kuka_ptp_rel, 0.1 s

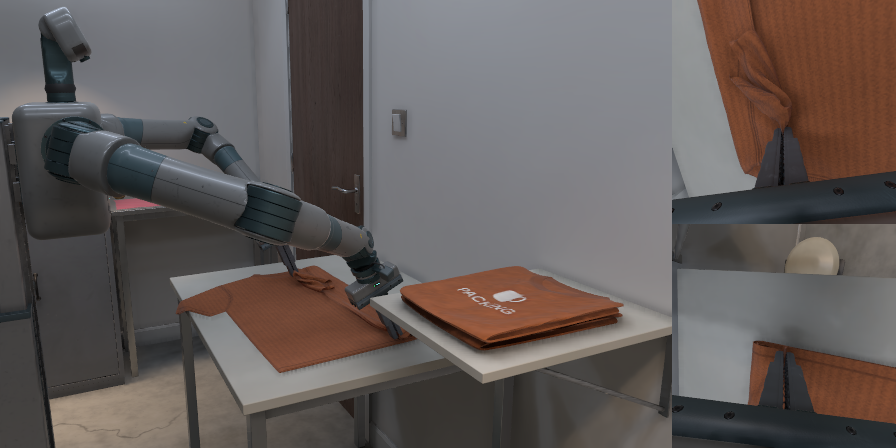R joints 73 47 -98 85 59 -51 -39, 738 -354 827, 41 0 -91, -91 0 -41, 4. L joints 89 32 -123 100 -124 52 -4, 674 187 836, 37 0 -93, -93 -1 -37, 3. Torso joints 774. Base. Camera 61 -1531 1411, 40 89 -23, 91 -41 -1

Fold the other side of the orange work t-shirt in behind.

R: PTP_REL {A1 0.23, A2 -0.49, A3 0.09, A4 -1.22, A5 2.16, A6 -0.74, A7 -1.76}
R: GRIP(0.0)
L: PTP_REL {A1 -0.23, A2 -0.04, A3 0.03, A4 -0.41, A5 0.54, A6 -0.27, A7 -0.50}
L: GRIP(0.6)
